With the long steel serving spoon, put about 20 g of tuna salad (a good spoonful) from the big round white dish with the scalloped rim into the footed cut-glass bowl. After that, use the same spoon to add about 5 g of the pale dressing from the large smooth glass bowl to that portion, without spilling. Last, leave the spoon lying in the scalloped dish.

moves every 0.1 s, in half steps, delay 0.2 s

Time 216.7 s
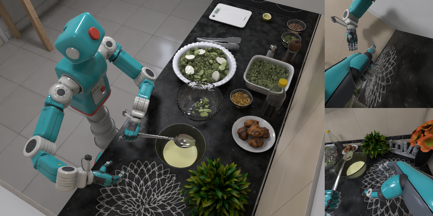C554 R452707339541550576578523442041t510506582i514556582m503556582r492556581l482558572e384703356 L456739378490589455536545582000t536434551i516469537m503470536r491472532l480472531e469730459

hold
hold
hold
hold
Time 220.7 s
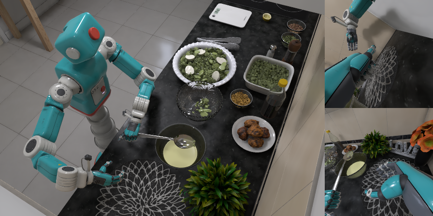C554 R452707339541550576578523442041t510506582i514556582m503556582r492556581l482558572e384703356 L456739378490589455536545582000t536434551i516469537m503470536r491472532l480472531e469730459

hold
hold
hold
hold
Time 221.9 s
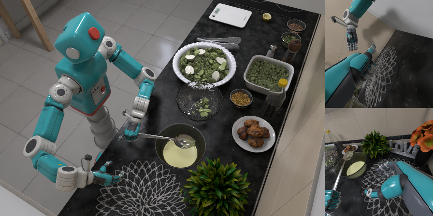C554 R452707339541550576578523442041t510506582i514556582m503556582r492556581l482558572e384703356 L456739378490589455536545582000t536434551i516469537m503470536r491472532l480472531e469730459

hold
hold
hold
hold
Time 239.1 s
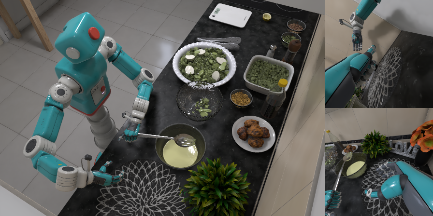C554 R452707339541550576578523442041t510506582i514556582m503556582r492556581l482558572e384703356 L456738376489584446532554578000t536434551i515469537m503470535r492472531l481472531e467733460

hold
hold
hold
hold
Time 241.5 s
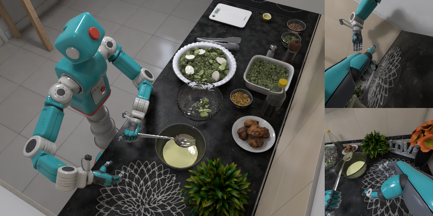C554 R452707339541550576578523442041t510506582i514556582m503556582r492556581l482558572e384703356 L456738376489584446532554578000t536434551i515469537m503470535r492472532l481472531e467733460

hold
hold
hold
hold
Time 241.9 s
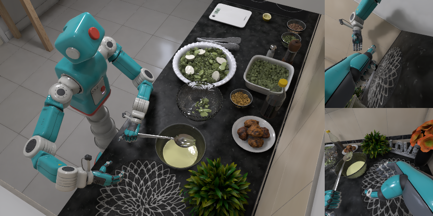C554 R452707339541550576578523442041t510506582i514556582m503556582r492556581l482558572e384703356 L456738376489584446532554578000t536434551i515469537m503470535r492472532l481472531e467733460

hold
hold
hold
hold
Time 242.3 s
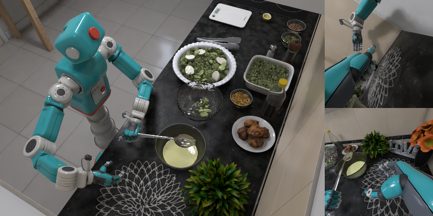C554 R452707339541550576578523442041t510506582i514556582m503556582r492556581l482558572e384703356 L456738376489584446532554578000t536434551i515469537m503470535r492472532l481472531e467733460

hold
hold
hold
hold
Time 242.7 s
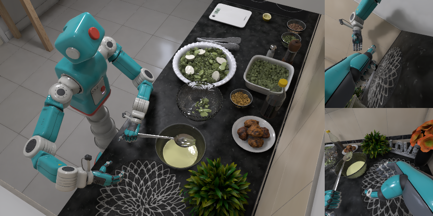C554 R452707339541550576578523442041t510506582i514556582m503556582r492556581l482558572e384703356 L456738376489584446532554578000t536434551i515469537m503470535r492472532l481472531e467733460

hold
hold
hold
hold
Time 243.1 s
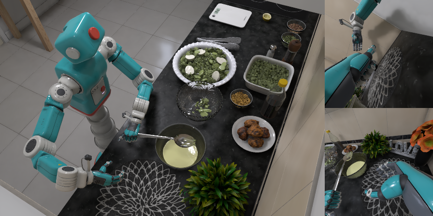C554 R452707339541550576578523442041t510506582i514556582m503556582r492556581l482558572e384703356 L456738376489584446532554578000t536434551i515469537m503470535r492472531l481472531e467733460

hold
hold
hold
hold
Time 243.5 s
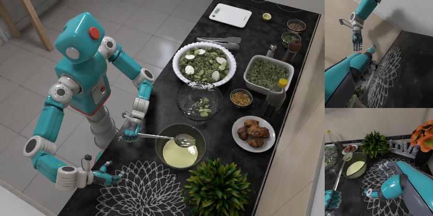C554 R452707339541550576578523442041t510506582i514556582m503556582r492556581l482558572e384703356 L456738376489584446532554578000t536434551i515469537m503470535r492472532l481472531e467733460

hold
hold
hold
hold
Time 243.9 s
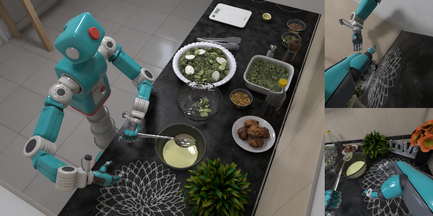C554 R452707339541550576578523442041t510506582i514556582m503556582r492556581l482558572e384703356 L456738376489584446532554578000t536434551i515469537m503470535r492472532l481472531e467733460

hold
hold
hold
hold
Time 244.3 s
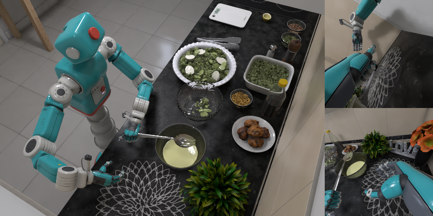C554 R452707339541550576578523442041t510506582i514556582m503556582r492556581l482558572e384703356 L456738376489584446532554578000t536434551i515469537m503470535r492472532l481472531e467733460

hold
hold
L499498504500500500500
L497492505501500504500
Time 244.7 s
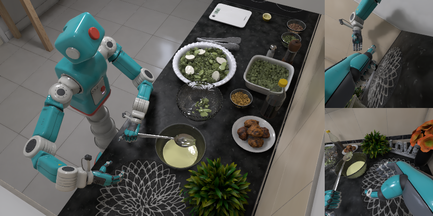C554 R452707339541550576578523442041t510506582i514556582m503556582r492556581l482558572e384703356 L456738376489584446532554578000t536434551i515469537m503470535r492472532l481472531e467733460

L495482505504500509500
L495468505506500519500
L497458505510502526500
L499452504511502530500
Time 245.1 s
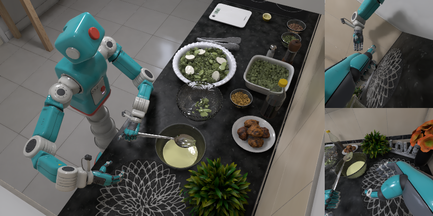C554 R452707339541550576578523442041t510506582i514556582m503556582r492556581l482558572e384703356 L455736377485584448529554579000t536434551i515469537m503470535r492472532l481472531e467733459

L501452504511500528500
L503462503507500523500
L503476503504500516500
L501488504502500508500
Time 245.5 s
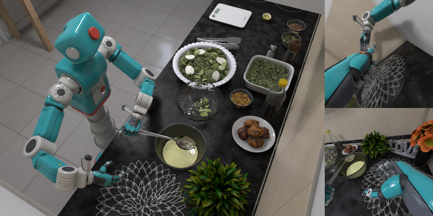C554 R452707339541550576578523442041t510506582i514556582m503556582r492556581l482558572e384703356 L455727377467583455518553583000t536434551i515469537m503470535r492472532l481472531e469729457

L499494504
hold
hold
hold
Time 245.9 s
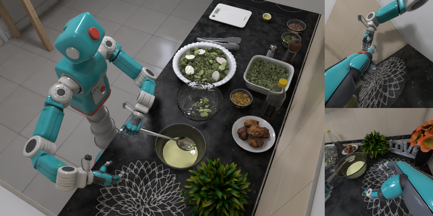C554 R452707339541550576578523442041t510506582i514556582m503556582r492556581l482558572e384703356 L455725377462581456515552584000t536434551i515469537m503470535r492472532l481472531e469728456

hold
hold
hold
hold
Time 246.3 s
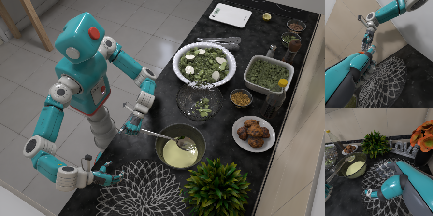C554 R452707339541550576578523442041t510506582i514556582m503556582r492556581l482558572e384703356 L455725377462581456515552584000t536434551i515469537m503470535r492472532l481472531e469728456

hold
hold
hold
hold
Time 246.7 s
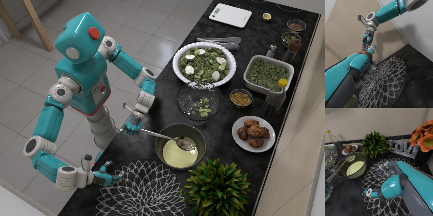C554 R452707339541550576578523442041t510506582i514556582m503556582r492556581l482558572e384703356 L455725377462581456515552584000t536434551i515469537m503470535r492472532l481472531e469728456

hold
hold
hold
hold
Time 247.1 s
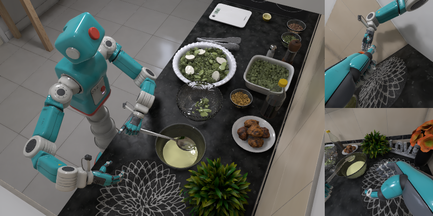C554 R452707339541550576578523442041t510506582i514556582m503556582r492556581l482558572e384703356 L455725377462581456515552584000t536434551i515469537m503470535r492472532l481472531e469728456

hold
hold
hold
hold
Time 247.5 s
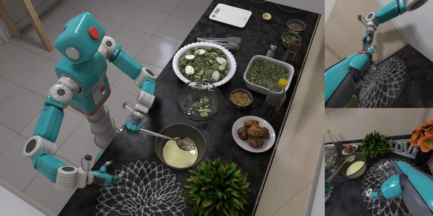C554 R452707339541550576578523442041t510506582i514556582m503556582r492556581l482558572e384703356 L455725377462581456515552584000t536434551i515469537m503470535r492472532l481472531e469728456

hold
hold
hold
hold
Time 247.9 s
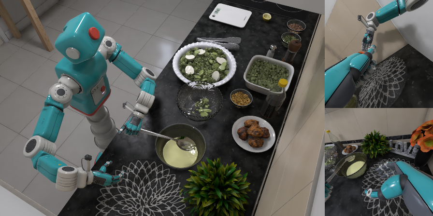C554 R452707339541550576578523442041t510506582i514556582m503556582r492556581l482558572e384703356 L455725377462581456515552584000t536434551i515469537m503470535r492472532l480472531e469728456

hold
hold
hold
hold
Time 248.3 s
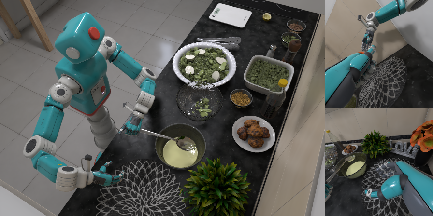C554 R452707339541550576578523442041t510506582i514556582m503556582r492556581l482558572e384703356 L455725377462581456515552584000t536434551i515469537m503470535r492472532l480472531e469728456

hold
hold
hold
hold
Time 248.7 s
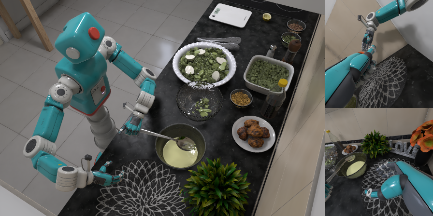C554 R452707339541550576578523442041t510506582i514556582m503556582r492556581l482558572e384703356 L455725377462581456515552584000t536434551i515469537m503470535r492472532l480472531e469728456

hold
hold
hold
hold
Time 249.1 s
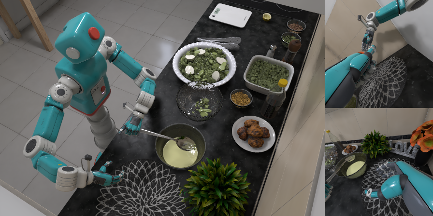C554 R452707339541550576578523442041t510506582i514556582m503556582r492556581l482558572e384703356 L455725377462581456515552584000t536434551i515469537m503470535r492472532l480472531e469728456

hold
hold
hold
hold
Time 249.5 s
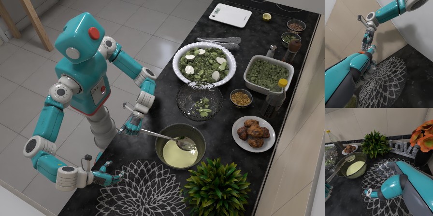C554 R452707339541550576578523442041t510506582i514556582m503556582r492556581l482558572e384703356 L455725377462581456515552584000t536434551i515469537m503470535r492472532l480472531e469728456

hold
hold
hold
hold
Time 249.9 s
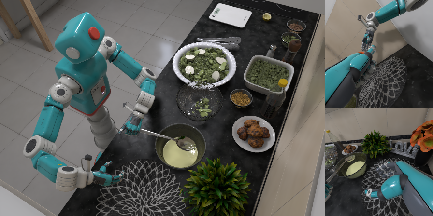C554 R452707339541550576578523442041t510506582i514556582m503556582r492556581l482558572e384703356 L455725377462581456515552584000t536434551i515469537m503470535r492472532l480472531e469728456

hold
hold
hold
hold
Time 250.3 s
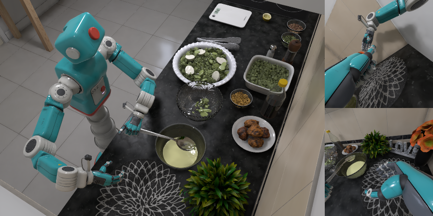C554 R452707339541550576578523442041t510506582i514556582m503556582r492556581l482558572e384703356 L455725377462581456515552584000t536434551i515469537m503470535r492472532l480472531e469728456

hold
hold
hold
hold
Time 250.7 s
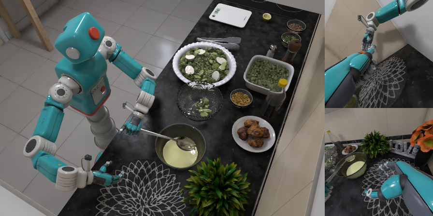C554 R452707339541550576578523442041t510506582i514556582m503556582r492556581l482558572e384703356 L455725377462581456515552584000t536434551i515469537m503470535r492472532l480472531e469728456

hold
hold
hold
hold
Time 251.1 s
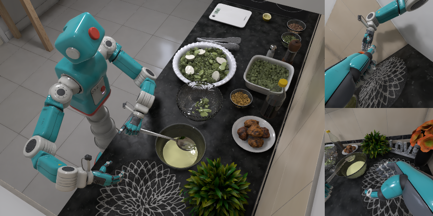C554 R452707339541550576578523442041t510506582i514556582m503556582r492556581l482558572e384703356 L455725377462581456515552584000t536434551i515469537m503470535r492472532l480472531e469728456

hold
hold
hold
hold
